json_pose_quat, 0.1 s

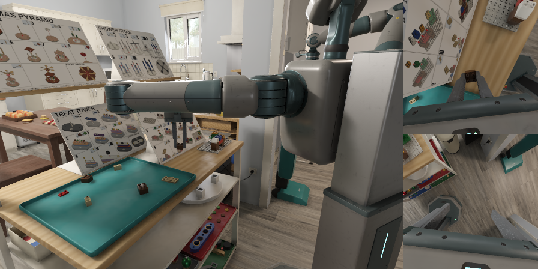R 460 -388 305, 0 0 -100, 0 -100 0, 128. L 541 335 89, 0 0 -100, -47 -88 0, 31. Base. Camera -431 671 458, 87 -40 -30, -42 -91 -1
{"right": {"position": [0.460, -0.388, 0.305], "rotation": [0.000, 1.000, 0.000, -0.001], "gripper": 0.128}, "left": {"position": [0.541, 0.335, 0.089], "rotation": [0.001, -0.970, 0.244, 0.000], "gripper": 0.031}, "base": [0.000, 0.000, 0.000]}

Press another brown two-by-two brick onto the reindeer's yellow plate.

{"left": {"position": [0.555, 0.261, 0.100], "rotation": [0.001, -0.956, 0.294, 0.001], "gripper": 0.000}}
